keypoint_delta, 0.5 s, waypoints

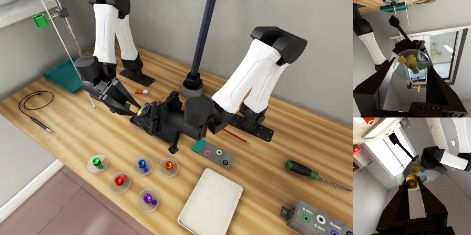R -123 457 400, 84 -1 -54, 51 -32 80, 24. L -103 458 385, -84 1 55, -52 -34 -79, 69. Camera 634, 0 77 64, 100 1 0

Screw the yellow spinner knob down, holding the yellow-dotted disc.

R502498504519525529480476468 L499498499542451567462547442
